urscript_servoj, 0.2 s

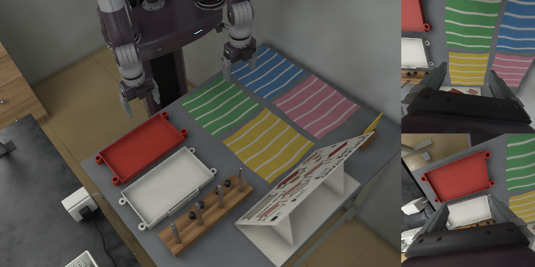R joints 15 -2 39 116 0 26 -15, 322 -260 247, 0 0 -100, 0 100 0, 94. L joints -18 18 17 106 0 39 18, 407 74 281, 0 0 -100, 0 100 0, 94. Torso joints 790. Base. Camera 1123 -462 1122, -54 27 -80, 54 84 -8
servoj([0.2654, -0.0311, 0.6803, 2.0305, -0.0003, 0.4619, -0.2653]) # right
rq_move(0) # right
servoj([-0.3180, 0.3094, 0.3049, 1.8523, -0.0001, 0.6751, 0.3181]) # left
rq_move(0) # left
set_torso([0.790])
set_base([0.000, 0.000, 0.0000])

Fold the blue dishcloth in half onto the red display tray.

servoj([0.2656, -0.0306, 0.6797, 2.0302, 0.0001, 0.4636, -0.2658]) # right
rq_move(8) # right
servoj([-0.3182, 0.3098, 0.3043, 1.8516, -0.0003, 0.6773, 0.3183]) # left
rq_move(8) # left
